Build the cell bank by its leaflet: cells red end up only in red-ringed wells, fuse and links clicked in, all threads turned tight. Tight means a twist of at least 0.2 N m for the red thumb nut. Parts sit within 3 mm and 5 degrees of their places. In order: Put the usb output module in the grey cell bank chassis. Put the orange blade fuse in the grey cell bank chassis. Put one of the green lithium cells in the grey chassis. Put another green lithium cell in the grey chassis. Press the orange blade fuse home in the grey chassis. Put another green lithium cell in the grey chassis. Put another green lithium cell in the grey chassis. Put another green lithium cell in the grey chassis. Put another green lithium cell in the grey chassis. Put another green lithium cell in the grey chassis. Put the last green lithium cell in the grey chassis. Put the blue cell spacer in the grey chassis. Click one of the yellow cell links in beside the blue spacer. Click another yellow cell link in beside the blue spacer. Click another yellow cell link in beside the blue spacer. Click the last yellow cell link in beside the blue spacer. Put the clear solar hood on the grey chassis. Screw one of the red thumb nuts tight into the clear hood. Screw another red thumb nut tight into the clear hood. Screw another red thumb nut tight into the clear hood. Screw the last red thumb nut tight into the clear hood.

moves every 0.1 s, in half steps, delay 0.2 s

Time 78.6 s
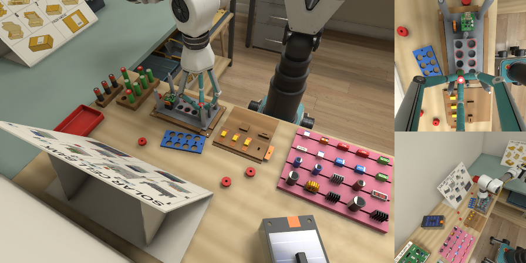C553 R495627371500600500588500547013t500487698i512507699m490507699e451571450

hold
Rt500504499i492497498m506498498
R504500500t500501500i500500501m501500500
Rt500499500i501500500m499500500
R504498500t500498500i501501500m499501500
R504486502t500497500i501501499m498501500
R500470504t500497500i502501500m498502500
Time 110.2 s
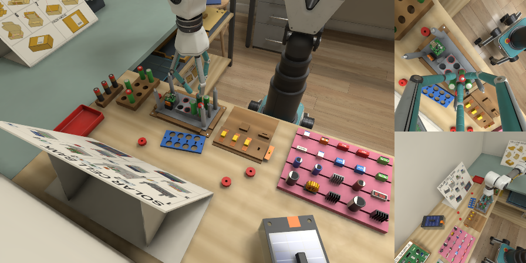C553 R490622382500600500599500485023t500482699i516509699m485509699e448563463

R351476530500556500500m499501501
R347486531500558500500
R347496531500558502500
R349508532502556502500i501500501
R359520531502550502500e502506534
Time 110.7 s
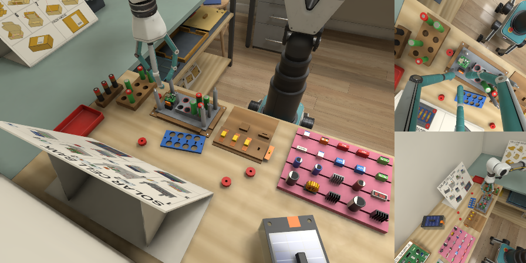C553 R463615387501600500588499452028t500480699i517510699m482511700e448561476

R392534523502536502500
R432544516500522502500
R469536508
hold
hold
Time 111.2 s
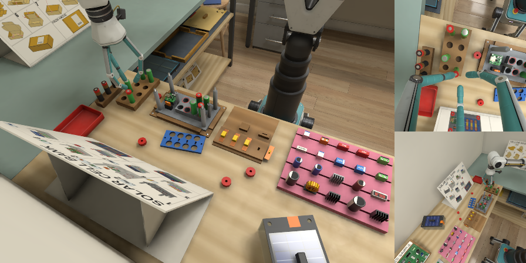C553 R437620392501600500569499428029t500480699i518510700m482511700e448563482

R502500500
R502498500
hold
R502508500
R502526500
R502538500
